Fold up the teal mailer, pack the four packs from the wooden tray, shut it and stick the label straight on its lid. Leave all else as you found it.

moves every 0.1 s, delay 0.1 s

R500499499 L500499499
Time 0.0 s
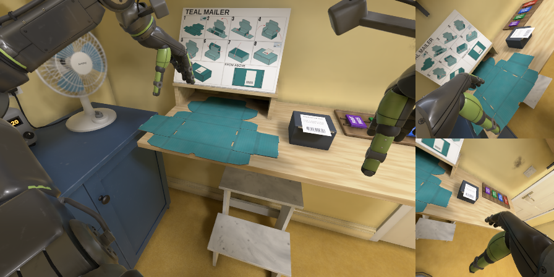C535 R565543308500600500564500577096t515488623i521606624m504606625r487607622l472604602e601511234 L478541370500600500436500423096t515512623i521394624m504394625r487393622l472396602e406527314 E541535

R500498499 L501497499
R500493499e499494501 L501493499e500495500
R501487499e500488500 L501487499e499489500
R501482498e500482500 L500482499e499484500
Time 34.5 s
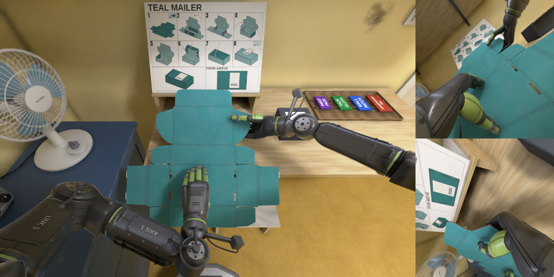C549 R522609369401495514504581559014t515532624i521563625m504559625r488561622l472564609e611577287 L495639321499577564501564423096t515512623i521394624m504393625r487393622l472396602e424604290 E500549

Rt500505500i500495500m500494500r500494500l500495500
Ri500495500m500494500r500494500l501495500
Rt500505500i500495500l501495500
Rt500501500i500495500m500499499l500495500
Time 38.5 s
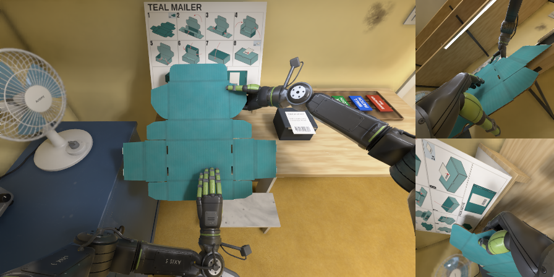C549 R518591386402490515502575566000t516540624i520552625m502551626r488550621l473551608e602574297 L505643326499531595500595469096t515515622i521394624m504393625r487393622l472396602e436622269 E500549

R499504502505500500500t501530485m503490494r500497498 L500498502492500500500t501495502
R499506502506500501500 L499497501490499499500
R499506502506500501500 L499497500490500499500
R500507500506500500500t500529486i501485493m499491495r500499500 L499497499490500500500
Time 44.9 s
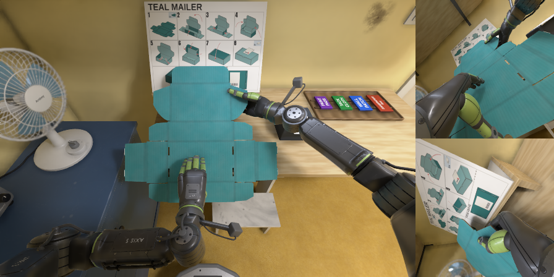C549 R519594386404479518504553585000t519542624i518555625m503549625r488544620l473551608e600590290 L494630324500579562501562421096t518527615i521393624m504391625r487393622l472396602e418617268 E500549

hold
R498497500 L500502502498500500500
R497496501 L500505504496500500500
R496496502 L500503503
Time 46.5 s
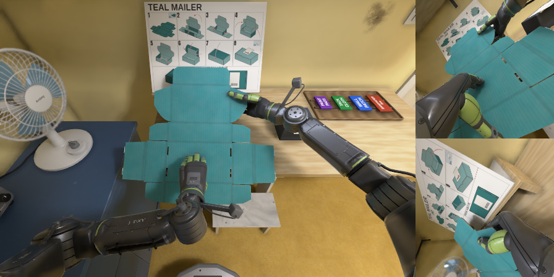C549 R519597385402483511502548588000t520541624i518556625m503552626r488546621l473551608e598592290 L494632327499591542501542409096t518527615i521393624m504392625r487393622l472396602e420616272 E500549

R500505492505493494500t497482500i500517499m499522501r500526501l499519501 L499499503487500500500
R500505492505493494500t497472501i501526499m500531499r500533501l499525502 L499500503487500500500
R500506491505493494500t498475500i502530497m501527497r501529500l499523501 L499501503486500500500
R501506490505493494500t499485500i503522497m502514498r501512500l500516499 L499501503486500500500
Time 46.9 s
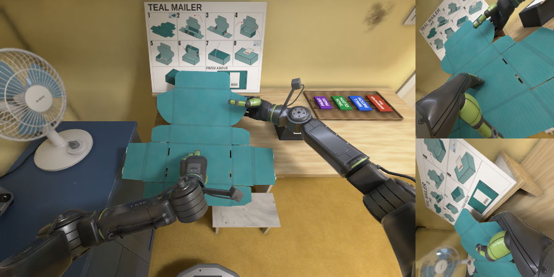C549 R520600382400492500496542591045t516519625i517581625m502578626r487574622l472574610e597594289 L494631328500597524501524403096t518527615i521393624m504392625r487393622l472396602e422615276 E500549

R500506490505493494500i504513497m501503500r500507500l501509499 L499502503486500500500
R500507490505493494500t499498500i505505499l501505499 L499502503486500500500
R500508489505493494500i504499501m500497501 L499503502485500500500
R500507488504493494500i503496502m500495501 L499503501486500500500
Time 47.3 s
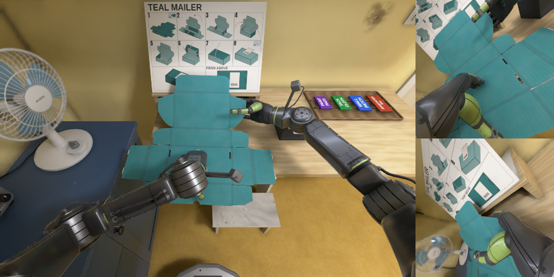C549 R520604377401501489490535593069t515510624i523598622m504588625r487585622l472586609e597595288 L494631328500600506502506400096t518527615i521393624m504392625r487393622l472396602e425614279 E500549

R500504487504492493500i501494502 L499503500491500500500
R500499487505492493500i500493502m500494500
R500497487505493494500i499492502 L498502499
R501497486506492494500i499492501
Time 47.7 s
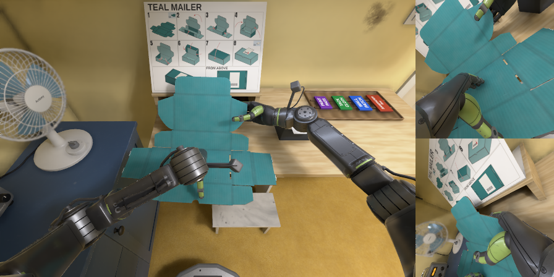C549 R521606372403512478482530594064t515510624i524592624m504585626r487585622l472586609e599594288 L494631328500600496502496400096t518527615i521393624m504392625r487393622l472396602e427613281 E500549

R502494478510487491500i498493501
R503491471514482488500i498494501e511487500
R503493472515483488500i498494501e511487499
R502497477514487490500i498495500m501499499
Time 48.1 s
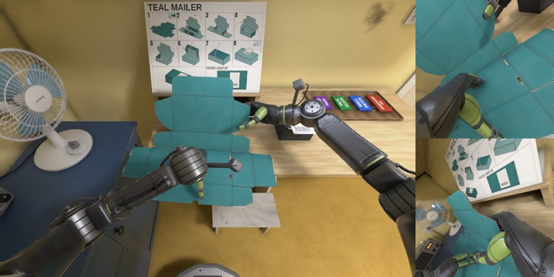C549 R523605362413531462466517593061t515510624i522587626m504583626r487585622l472586609e603590287 L494631329500600496501496400096t518527615i521393624m504393625r487393622l472396602e427613281 E500549

R500499479513489490500i498495500
R500500480513490490500m500501500
R500501481512490490500i499496500m499502500
R499501482512490489500
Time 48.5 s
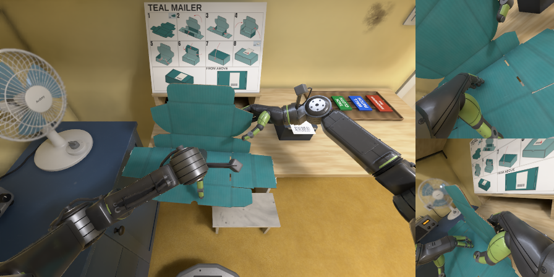C549 R524606353425551458453505588060t515510624i521586626m504583625r487585622l472586609e607587285 L494631329500600496501496400096t518527615i521393624m504393625r487393622l472396602e427613281 E500549

R499501483513491489500
R499502482513491490500
R500504482512490490500
R500505484511490491500i500497499
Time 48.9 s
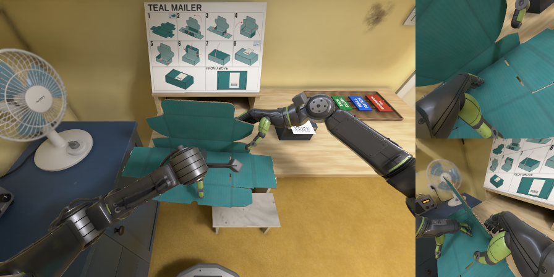C549 R525608345441570460441496581060t515510624i520585626m504584625r487585622l472586609e610585284 L494631329500600496501496400096t518527615i521393624m504393625r487393622l472396602e427613281 E500549

R499503490507494494500
R499501497501498498500i501498500
R499496506495504504500
R499493512490508508500
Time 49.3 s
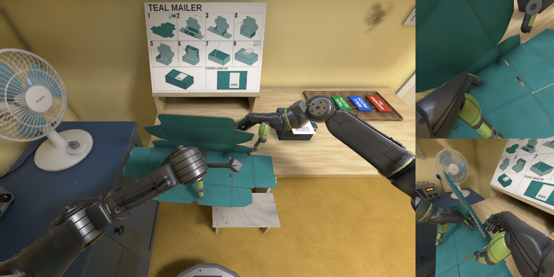C549 R526609343448576462436494576060t515510624i521585625m504584625r487585622l472586609e611583283 L494631329500600496501496400096t518527615i521393624m504393625r487393622l472396602e427613281 E500549

R498494515488509509500
R498495515488509510500i500499500
R498497515488509510500
R498498515488509510500
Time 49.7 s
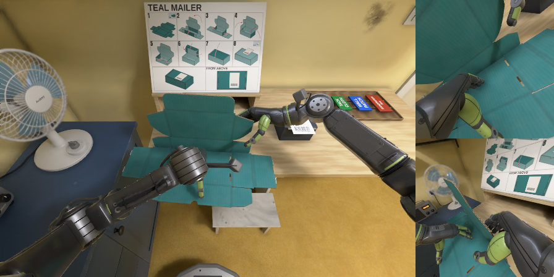C549 R525607349433560457447501585060t515510624i521584625m504584625r487585622l472586609e609586285 L494631329500600496501496400096t518527615i521393624m504393625r487393622l472396602e427613281 E500549

R498497515488509510500i501500500e494504504
R498497516488510510500
R498498517488510509500
R498500518488509508500i500501500
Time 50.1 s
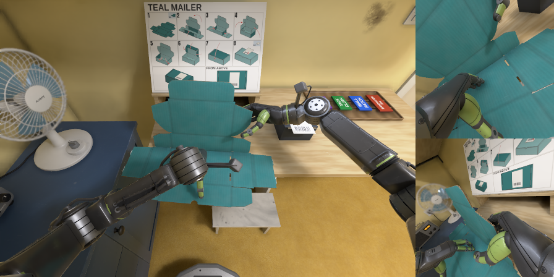C549 R524605357419541458459511591060t515510624i522585625m504584625r487585622l472586609e606588286 L494631329500600496501496400096t518527615i521393624m504393625r487393622l472396602e427613281 E500549

R497501518488510509500
R497502518488510509500
R497505517488510509500
R497505516490510509500
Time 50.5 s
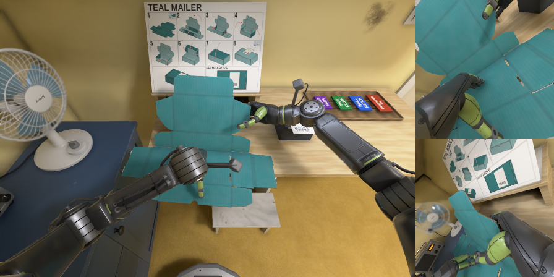C549 R523605365409522465470524593061t515510624i521586625m504584625r487585622l472586609e601591288 L494631329500600496501496400096t518527615i521393624m504393625r487393622l472396602e427613281 E500549

R498503509494507505500
hold
hold
R499498502500500499500 L504492489499504501500
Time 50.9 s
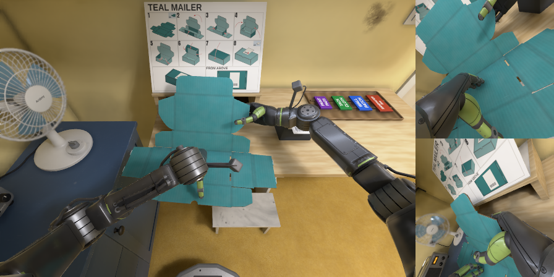C549 R522606369405513471476529593061t515510624i521586625m504584625r487585622l472586609e599593288 L494631329500600496501496400096t518527615i521393624m504393625r487393622l472396602e427613281 E500549

R499497505499500498500 L510483477500508501500e504497505
R500496506 L517485471503506499500e510500503
R500496506500500498500 L521495468505503499500
R500496505499500498500 L520503472510501499500
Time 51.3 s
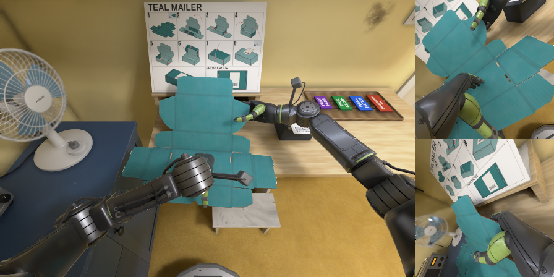C549 R522606371405515471477531592061t515510624i521586625m504584625r487585622l472586609e598591290 L500627319500600499493499400096t518527615i521393624m504391625r487393622l472396602e430612282 E500549

R500496505499501498500 L515507479515500499500
R499496506499501497500 L509509487517500499500
R499497507 L504509492517500498500
R500497507500500498500 L501510496517500498500
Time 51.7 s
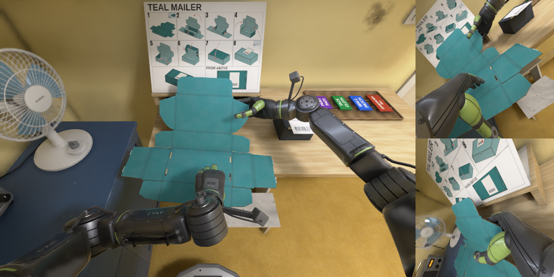C549 R522605375406518472479533592061t515510624i521586625m504584625r487585622l472586609e597589293 L506630312501598522493522403096t518527615i521393624m504391625r487393622l472396602e432616278 E500549

R499497505499500498500 L500511498517500498500e489501494
R499497502 L500511499517500498500
L499510501517500498500
R500499499 L499511501517500499500
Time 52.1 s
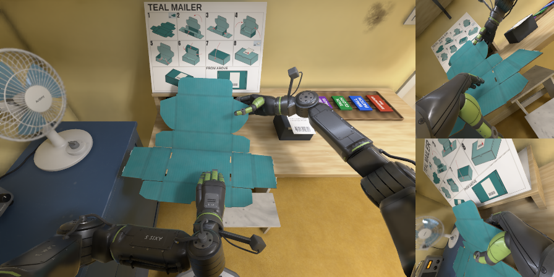C549 R523604377406519472479534592061t515510624i521586625m504584625r487585622l472586609e595588295 L507635313503589546494547412096t518527615i521393624m504391625r487393622l472396602e429618275 E500549

L500512502517500499500
L499512504517500498500
L499512507516500498500
L501508509510499499500e504500503
